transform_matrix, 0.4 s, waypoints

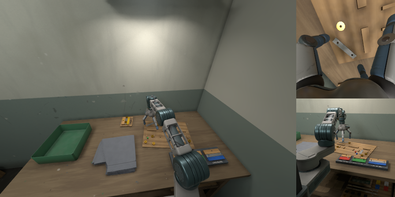R 751 36 62, 2 -3 -100, -33 94 -4, 119, tips 0 -69 157, 124 0 138, 0 69 158, -124 0 138. Base. Camera 29 152 772, 85 -10 -52, -12 -99 0
matrix: -0.943 -0.332 0.021 0.751 -0.333 0.942 -0.035 0.036 -0.008 -0.040 -0.999 0.062; gripper: 0.119; thumb: 0.000 -0.069 0.157; index: 0.124 0.000 0.138; middle: 0.000 0.069 0.158; ring: -0.124 0.000 0.138
base: 0.000 0.000 0.000

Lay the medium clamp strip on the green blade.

matrix: -0.932 -0.363 0.003 0.755 -0.363 0.932 -0.001 0.037 -0.003 -0.002 -1.000 0.033; gripper: 0.106; thumb: 0.000 -0.061 0.157; middle: 0.000 0.063 0.158
